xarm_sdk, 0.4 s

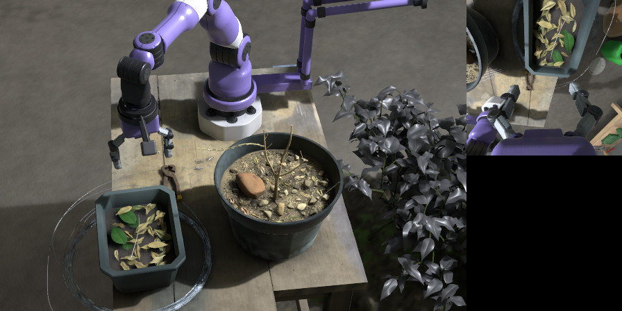R 316 -198 198, 0 0 -100, 21 -98 0, 82. Camera 1344 -163 1200, -71 9 -70, 12 99 1
arm.set_servo_cartesian([316.2, -197.7, 198.0, -180.0, -0.1, 12.2])
arm.set_gripper_position(850)

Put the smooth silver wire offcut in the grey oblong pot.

finish()
